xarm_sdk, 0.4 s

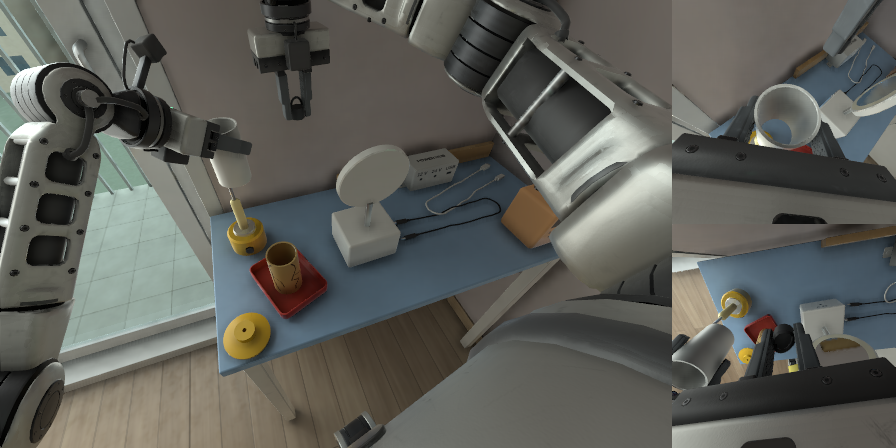R 557 -222 293, 0 0 -100, -11 -99 0, 24. L 554 -94 270, 37 -70 -62, -88 -47 1, 57. Base. Head -30 47. Camera 109 -40 516, 58 -34 -74, -50 -86 0
right.set_servo_cartesian([557.1, -221.9, 293.2, -179.8, 0.1, -6.1])
right.set_gripper_position(188)
left.set_servo_cartesian([554.0, -94.4, 269.7, 179.4, -52.0, -61.3])
left.set_gripper_position(438)
base.move(0.0, 0.0, 0.0)
head.move(-30.3, 47.4)

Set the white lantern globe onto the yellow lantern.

right.set_servo_cartesian([557.0, -222.1, 293.4, -179.8, 0.1, -6.1])
right.set_gripper_position(0)
left.set_servo_cartesian([575.0, -80.1, 194.5, 180.0, -51.8, -59.5])
left.set_gripper_position(409)
base.move(-0.1, 0.0, 0.0)
